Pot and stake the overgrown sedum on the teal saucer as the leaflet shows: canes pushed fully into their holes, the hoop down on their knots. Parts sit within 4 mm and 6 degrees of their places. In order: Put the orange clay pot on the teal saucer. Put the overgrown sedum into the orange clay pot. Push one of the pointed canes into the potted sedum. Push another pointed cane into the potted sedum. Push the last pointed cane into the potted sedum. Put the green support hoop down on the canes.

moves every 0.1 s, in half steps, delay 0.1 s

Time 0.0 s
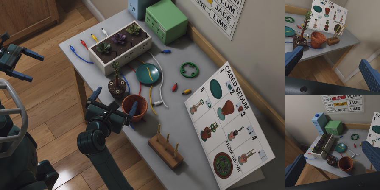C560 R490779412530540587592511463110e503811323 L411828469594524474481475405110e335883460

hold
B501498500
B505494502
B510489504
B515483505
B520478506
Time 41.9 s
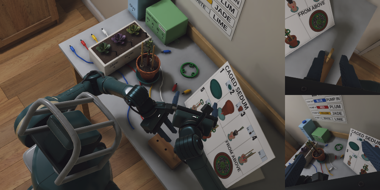C560 R551779410521540589596511473110e572811323 L537842408559573466447503415030e463850467

L525536484
L524536485
L519530488
L512520493
L507512496
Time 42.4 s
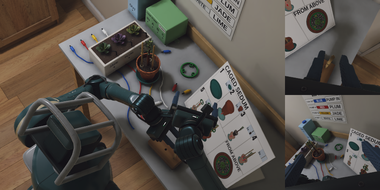C560 R551779410521540589596511473110e572811323 L543851404559573466447504415030e465854464

hold
hold
L500500500502500499470
hold
hold
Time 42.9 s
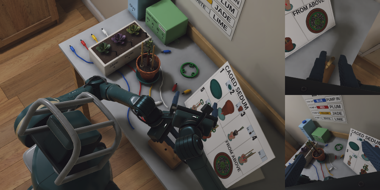C560 R551779410521540589596511473110e572811323 L544852404559573467447505415020e465854463

hold
hold
hold
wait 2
L499472498
L498444501
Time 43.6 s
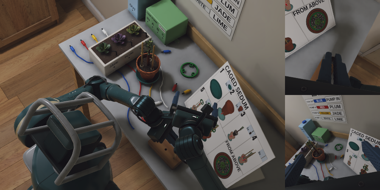C560 R551779410521540589596511473110e572811323 L544852404559573467447505415006e465854463

L494434520
L488442545498498501500
L484458576
L484470598498496501500
L487480610500494500500e450496536
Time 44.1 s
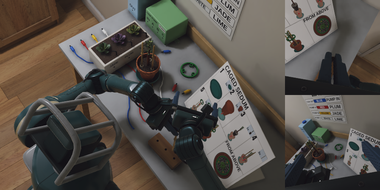C560 R551779410521540589596511473110e572811323 L541838412559573467448504415006e465846468

L491480612500494500500e454496532
L495482612498494501500
L498482610498492501500
L504482611500492500500
L508482611500492500500
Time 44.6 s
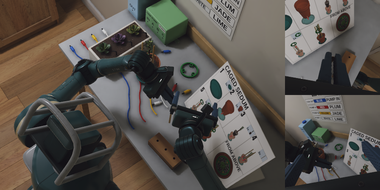C560 R551779410521540589596511473110e572811323 L539832441561573469452502412006e453844476

L509482612500492500500
L511482611498492501500
L511482611498492501500
L514482612500492500500
L512482613500490500500
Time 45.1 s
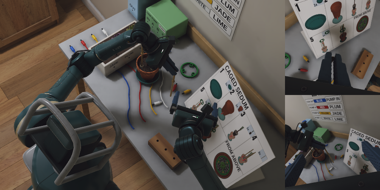C560 R551779410521540589596511473110e572811323 L541828470562573472458501409006e450837480

L507484612500490500500
L496486609500492500500
L486486608500492500500
L463490599500492500500
L440496588500494500500
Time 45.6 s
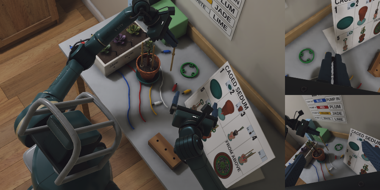C560 R551779410521540589596511473110e572811323 L541823500564573475464500407006e452825482

L416502570500494500500e452506518
L411508549
L432520527498496501500
L458528512498498501500
L483520503
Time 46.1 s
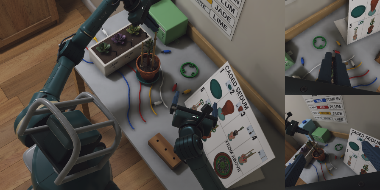C560 R551779410521540589596511473110e572811323 L522825516566572478469499405006e440827486

L496508500
hold
hold
L499508498
L499514498502500499500
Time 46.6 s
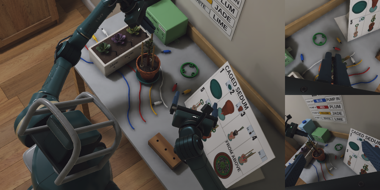C560 R551779410521540589596511473110e573811323 L520827516565572478469499405006e437829486

L499520498
L499520498502500499500
L497526499
L497526499
L500528500
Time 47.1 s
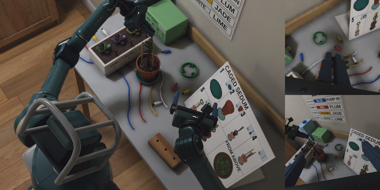C560 R551779410521540589596511473110e573811323 L520832516566572479469500405006e435832486

L500528500
L500524500
L500518500
L500516500
L500518500
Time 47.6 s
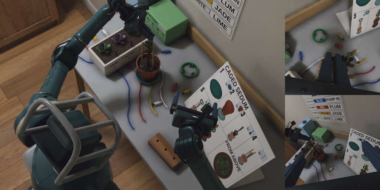C560 R551779410521540589596511473110e572811323 L520838516566572479469500405006e433836485

hold
hold
L501510502
L501502502
hold
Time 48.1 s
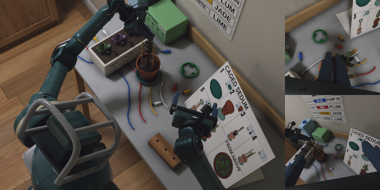C560 R551779410521540589596511473110e572811323 L520839516567571479469501405006e433837485

L501502502501500502510
L501502502501500502506
L501500502
hold
hold
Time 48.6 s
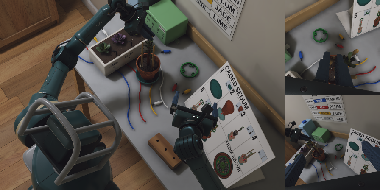C560 R551779410521540589596511473110e572811323 L520839516566572479469500405012e433836485

hold
L496474500
L494448499
L514440484502492499500
L539450464502484499540
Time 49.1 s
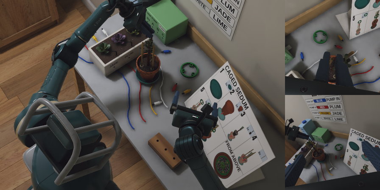C560 R551779410521540589596511473110e573811323 L519832516566572479470500405012e434833486

L563466446501474497540
L575482436501468497540e531514490
L580504435501464497540e538524485
L576520440500464496540
L565538445500462496540
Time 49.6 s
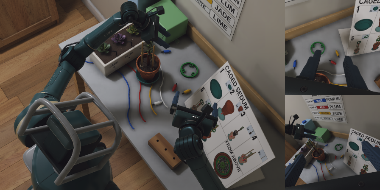C560 R551779410521540589596511473110e572811323 L537827501570571498496502400049e441834484

L552550451500462496540
L535562454501462497540
L520572461501462497533
L514578481500462496500
L515582505500464496500
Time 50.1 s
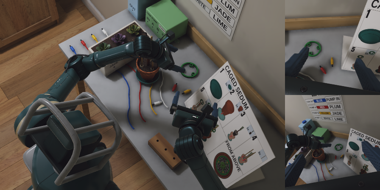C560 R551779410521540589596511473110e572811323 L547843490568569523530502405094e446843480

L520582525501464497500
L525580536501462497500
L528580544501462497500
L527582547501462497500e528510480
L529586550501462497500e530488491
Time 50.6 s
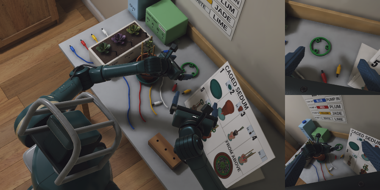C560 R551779410521540589596511473110e572811323 L553864498559567545560501420104e450853474

L529586553501464497500e538478493
L526582552502468499500e543476489
L523570544502474499500e545476486
L517550534501482497500e536482486
L509530522499490498500e524488490
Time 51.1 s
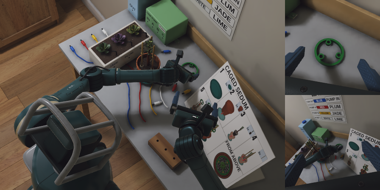C560 R551779410521540589596511473110e572811323 L560885510545566561580501440104e460848471

L508522516500492500500e519490488
L509518514500494500500e521492489
L505510508
L500504504
hold
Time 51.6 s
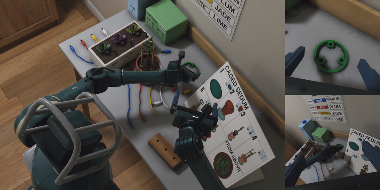C560 R551779410521540589596511473110e572811323 L562889514542566563583500444104e465846468

hold
L509522511e518492491
L517540523e535484480
L518542524501498502500e543484471
L513530520e537490469
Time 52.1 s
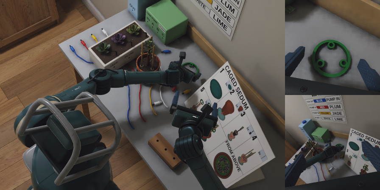C560 R551779410521540589596511473110e572811323 L564895517542566563583500445104e468845466

L507518512
hold
hold
L500500500500500500465
hold
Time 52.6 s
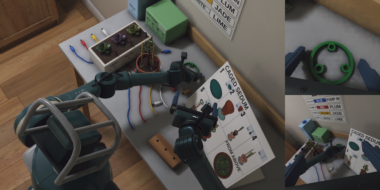C560 R551779410521540589596511473110e572811323 L566898519541566563584500445104e474844461

hold
hold
hold
hold
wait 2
L500470500e490478518
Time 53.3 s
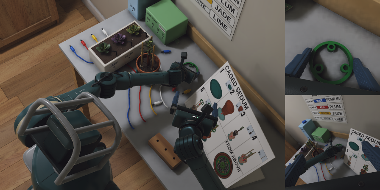C560 R551779410521540589596511473110e572811323 L566898519541566563584500445080e474844461

L499436498e484462534
L496408500
L495398496498498501500
L491392494
L487390491
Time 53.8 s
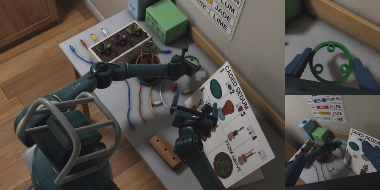C560 R551779410521540589596511473110e573811323 L565881518541566563584500445080e469835469

L480392491500498500500
L474392493
L466394495500498500500
L460396497
L451400498500498500500
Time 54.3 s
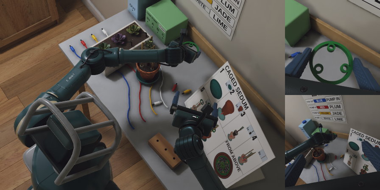C560 R551779410521540589596511473110e573811323 L559852516540566564584500447080e462822476

L443406496500496500500
L430416494
L419426492
L408444492498498501500
L399464490e414486526
